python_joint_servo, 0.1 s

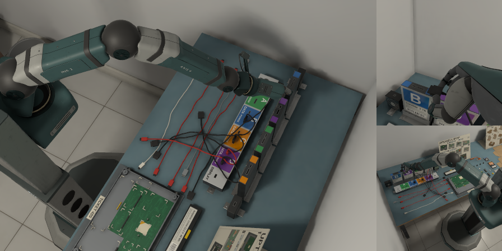R joints 53 63 74 -11 44, 554 -589 185, 57 -5 -82, 6 -99 10, 9, tips 18 30 107, 18 63 109, 7 45 63. Torso joints 768. Base. Camera -187 -818 1431, 34 30 -89, 54 -84 -7
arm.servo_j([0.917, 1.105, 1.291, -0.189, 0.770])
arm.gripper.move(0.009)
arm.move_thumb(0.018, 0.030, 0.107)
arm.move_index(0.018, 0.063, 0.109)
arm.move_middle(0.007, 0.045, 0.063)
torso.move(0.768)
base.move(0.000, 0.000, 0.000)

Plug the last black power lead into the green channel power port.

arm.servo_j([0.907, 1.049, 1.382, -0.226, 0.610])
arm.gripper.move(0.000)
arm.move_thumb(0.018, 0.033, 0.105)
arm.move_index(0.019, 0.057, 0.106)
